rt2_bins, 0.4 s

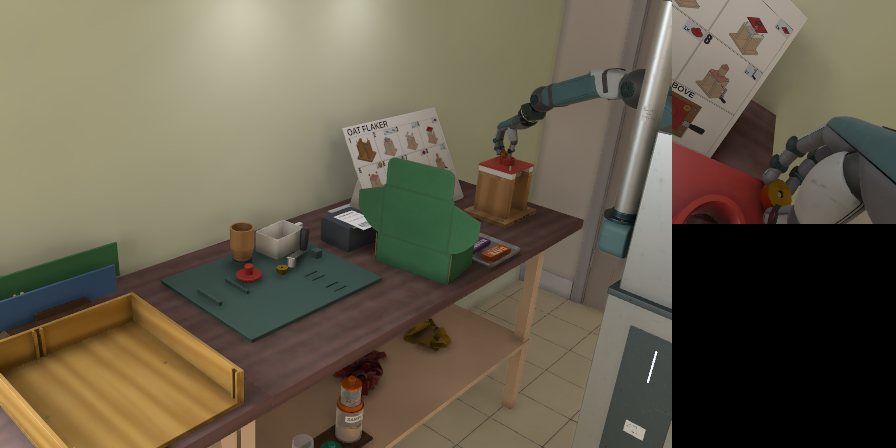R 304 735 985, 4 4 -100, 30 95 5, 16, tips 10 30 124, 28 58 124, 4 64 125. Base. Camera -1520 -399 1613, 63 66 -40, 73 -68 5

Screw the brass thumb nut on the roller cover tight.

0 129 128 128 138 156 92 251 130 128 128 128 128 129 128 127 127 128 128 128
